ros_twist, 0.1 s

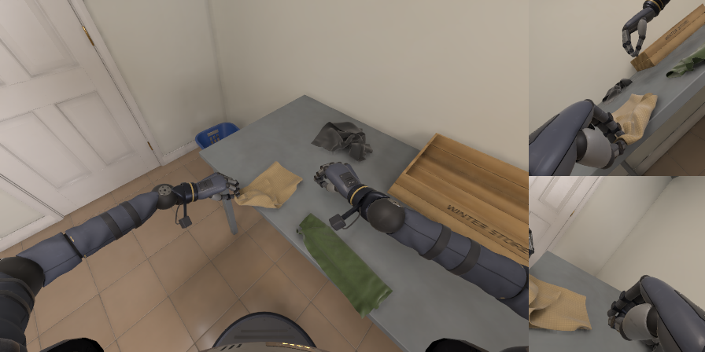R 523 -168 132, 53 23 -82, 75 32 57, 0, tips 15 43 124, 21 53 126, 4 50 125, -13 51 122, -27 53 109. L 536 106 33, 26 -47 -84, -40 74 -54, 0, tips 14 -42 123, 21 -57 126, 4 -57 125, -13 -51 122, -28 -54 109. Base. Head 0 50. Camera 127 0 625, 64 0 -77, 0 -100 0

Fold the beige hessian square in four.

right_twist: {linear: {x: 0.000, y: 0.000, z: 0.000}, angular: {x: 0.00, y: 0.00, z: 0.00}}
right_gripper: {position: 0.000}
right_thumb: {thumb_x: 0.000, thumb_y: 0.000, thumb_z: 0.000}
right_index: {index_x: 0.000, index_y: 0.000, index_z: 0.000}
right_middle: {middle_x: 0.000, middle_y: 0.000, middle_z: 0.000}
right_ring: {ring_x: 0.000, ring_y: 0.000, ring_z: 0.000}
right_little: {little_x: 0.000, little_y: 0.000, little_z: 0.000}
left_twist: {linear: {x: -0.007, y: 0.010, z: -0.020}, angular: {x: -0.06, y: -0.02, z: 0.03}}
left_gripper: {position: 0.000}
left_thumb: {thumb_x: 0.000, thumb_y: 0.000, thumb_z: 0.000}
left_index: {index_x: 0.000, index_y: 0.000, index_z: 0.000}
left_middle: {middle_x: 0.000, middle_y: 0.000, middle_z: 0.000}
left_ring: {ring_x: 0.000, ring_y: 0.000, ring_z: 0.000}
left_little: {little_x: 0.000, little_y: 0.000, little_z: 0.000}
cmd_vel: {linear: {x: 0.000, y: 0.000}, angular: {z: 0.00}}
head: {pan: 0.00, tilt: 0.00}
